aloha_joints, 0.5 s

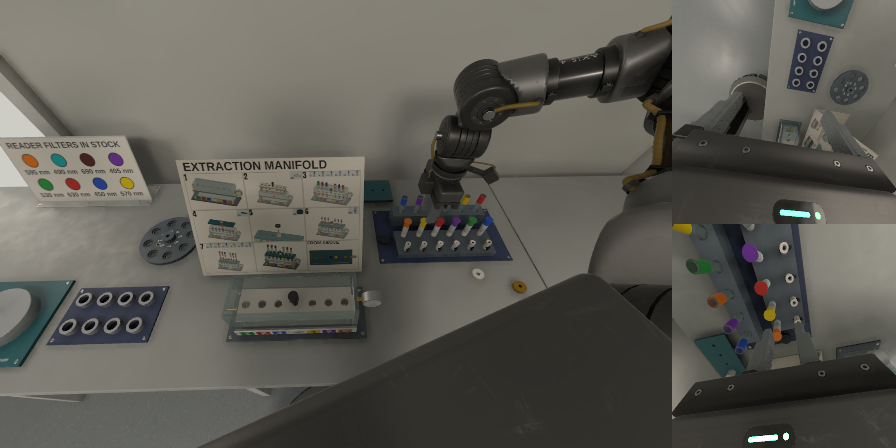R joints 118 56 -129 123 -69 5 82, 421 -389 148, -1 1 -100, -94 34 1, 30. L joints 156 49 -139 112 -83 38 -155, 420 419 380, -1 0 -100, 92 -39 0, 110. Torso joints 778. Base. Head -21 52. Camera 120 -28 627, 57 -22 -79, -36 -93 0
[2.714, 0.854, -2.423, 1.961, -1.447, 0.658, -2.703, 1.00, 2.055, 0.985, -2.250, 2.146, -1.204, 0.087, 1.428, 0.27, 0.778, 0.000, 0.000, 0.000, -0.370, 0.907]

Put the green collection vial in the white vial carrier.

[2.715, 0.852, -2.423, 1.959, -1.449, 0.660, -2.705, 1.00, 2.038, 1.076, -2.290, 1.741, -1.238, 0.164, 0.955, 0.27, 0.778, 0.000, 0.000, 0.000, -0.369, 0.906]
